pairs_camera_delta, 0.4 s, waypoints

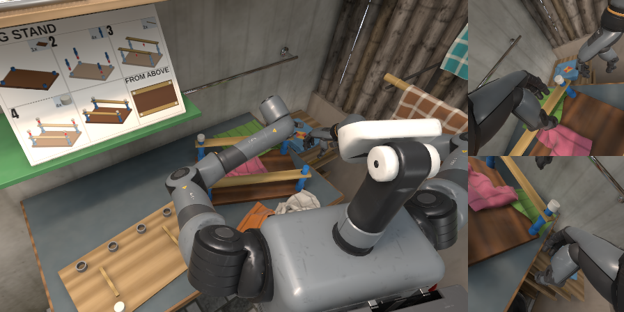R 323 -21 1250, -7 70 71, -63 -59 51, 46, tips 17 16 123, 26 78 124, 6 78 124, -15 78 121. L 152 -86 1138, -6 65 76, -26 73 -64, 50, tips 17 -13 124, 27 -80 125, 6 -80 125, -16 -80 121. Base. Camera 1730, 7 -70 -71

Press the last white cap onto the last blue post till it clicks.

R: position x=+0 y=+0 z=+0 rotation rx=+0.0 ry=+0.0 rz=+0.0 grip=-1 thumb thumb_x=+0 thumb_y=+0 thumb_z=+0 index index_x=+0 index_y=+1 index_z=+0 middle middle_x=+0 middle_y=+0 middle_z=+0 ring ring_x=+0 ring_y=+0 ring_z=+0 | L: position x=-113 y=+75 z=-88 rotation rx=-0.9 ry=-4.6 rz=-5.0 grip=+1 thumb thumb_x=+0 thumb_y=+0 thumb_z=+0 index index_x=+0 index_y=+0 index_z=+0 middle middle_x=+0 middle_y=+0 middle_z=+0 ring ring_x=+0 ring_y=+0 ring_z=+0 | base forward=+0 left=+0 turn_left=+0.0
